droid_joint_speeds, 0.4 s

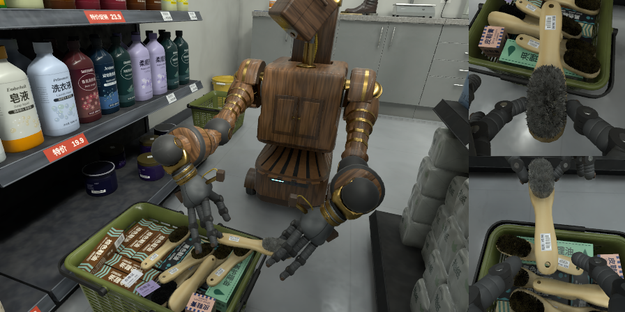R joints 69 -1 39 39 -104 6, 748 -85 383, -1 61 -79, 99 9 5, 55, tips 0 -37 145, 23 102 129, 0 35 147, -23 102 129. L joints 57 -2 57 40 -102 18, 733 72 350, 8 -64 -76, -100 -9 -4, 37, tips 0 29 144, 23 -77 145, 0 -26 146, -23 -78 145. Torso joints 82. Camera 1326 137 880, -85 -28 -44, -33 94 3

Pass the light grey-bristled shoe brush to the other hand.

[-0.09, -0.13, 0.01, -0.06, 0.10, 0.01, 0.66, 0.000, 0.001, 0.000, 0.000, 0.003, -0.002, 0.000, 0.001, 0.000, 0.000, 0.002, -0.001, 0.00, 0.00, 0.00, 0.00, 0.00, 0.00, 0.82, 0.000, 0.000, 0.000, 0.000, 0.000, 0.000, 0.000, 0.000, 0.000, 0.000, 0.000, 0.000, 0.000]
